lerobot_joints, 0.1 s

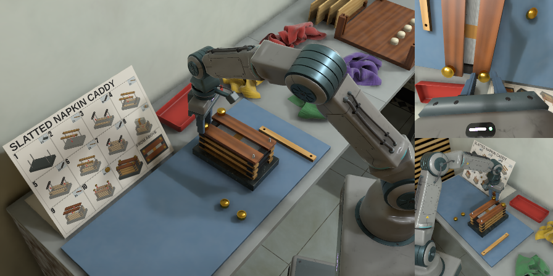R joints -9 38 -36 91 25 59 156, 590 -153 140, 1 0 -100, 19 98 0, 35. Torso joints 501. Base. Camera 350 760 1091, 17 -66 -73, -97 -24 0
{"j1.pos": -8.5, "j2.pos": 38.0, "j3.pos": -36.3, "j4.pos": 91.0, "j5.pos": 25.4, "j6.pos": 59.1, "j7.pos": 156.0, "grip.pos": 32, "t1.pos": 501.0, "forward.pos": 0.0, "left.pos": 0.0, "turn_left.pos": 0.0}

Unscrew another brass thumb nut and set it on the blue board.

{"j1.pos": -8.3, "j2.pos": 37.9, "j3.pos": -36.0, "j4.pos": 91.0, "j5.pos": 25.2, "j6.pos": 59.0, "j7.pos": 155.0, "grip.pos": 32, "t1.pos": 501.0, "forward.pos": 0.0, "left.pos": 0.0, "turn_left.pos": 0.0}
